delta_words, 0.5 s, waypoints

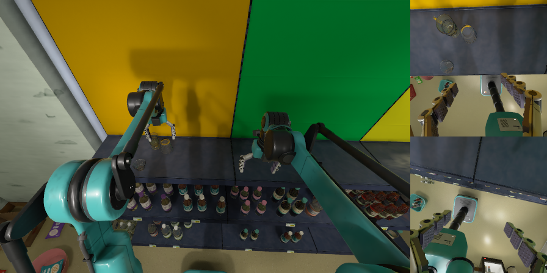R 215 563 390, 0 100 0, 100 0 -4, 116. L -211 543 569, -2 100 3, 99 1 16, 98. Camera 799, 0 68 73, 100 0 0

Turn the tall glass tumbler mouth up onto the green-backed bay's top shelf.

R up 1 near 1 L left 35 down 114 away 137 tipaway 7 ccw 38 tipleft 3
